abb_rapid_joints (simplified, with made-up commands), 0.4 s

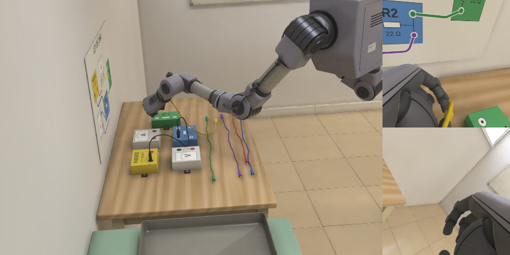R joints 1 14 131 0 -84 14, 470 -340 210, 20 -8 -98, 97 -15 21, 11, tips 16 28 108, 23 65 109, 5 44 74, -11 40 66, -27 38 59. L joints 32 7 68 8 -54 59, 712 308 121, 39 -52 -76, -69 -71 14, 0, tips 13 -36 108, 22 -56 110, 5 -45 62, -12 -43 55, -28 -40 51. Torso joints 599. Base. Camera -792 1485 918, 67 -61 -42, -69 -72 -6
T_ROB_R: MoveAbsJ [0.8,13.8,130.7,0.3,-83.5,14.4], v10, fine, tool0;
T_ROB_R: g_MoveTo 10.8;
T_ROB_R: Set_thumb [15.5,28.4,108.1];
T_ROB_R: Set_index [22.5,64.7,109.3];
T_ROB_R: Set_middle [5.0,43.7,74.2];
T_ROB_R: Set_ring [-11.3,39.9,66.1];
T_ROB_R: Set_little [-27.1,37.6,59.2];
T_ROB_L: MoveAbsJ [32.4,6.8,68.0,7.5,-54.1,59.0], v10, fine, tool0;
T_ROB_L: g_MoveTo 0.0;
T_ROB_L: Set_thumb [13.5,-35.8,108.1];
T_ROB_L: Set_index [21.6,-55.5,110.0];
T_ROB_L: Set_middle [5.0,-45.0,62.4];
T_ROB_L: Set_ring [-11.8,-43.4,55.4];
T_ROB_L: Set_little [-27.7,-40.0,51.1];
Set_torso [598.8];
Set_base [0.0,0.0,0.0];

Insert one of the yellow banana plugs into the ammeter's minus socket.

T_ROB_R: MoveAbsJ [0.9,14.0,130.6,0.4,-83.6,14.4], v10, fine, tool0;
T_ROB_R: Set_thumb [16.0,27.8,108.0];
T_ROB_R: Set_index [23.2,65.1,109.2];
T_ROB_R: Set_middle [5.0,43.6,74.1];
T_ROB_R: Set_ring [-11.5,39.9,66.2];
T_ROB_R: Set_little [-26.7,37.8,58.4];
T_ROB_L: MoveAbsJ [27.7,13.7,69.7,15.7,-51.5,56.4], v200, fine, tool0;
T_ROB_L: Set_thumb [17.6,-41.7,105.1];
T_ROB_L: Set_index [20.6,-47.6,104.0];
T_ROB_L: Set_middle [5.0,-44.5,62.8];
T_ROB_L: Set_ring [-11.6,-42.8,55.5];
T_ROB_L: Set_little [-27.3,-39.5,51.4];
Set_base [-0.1,-0.1,0.0];
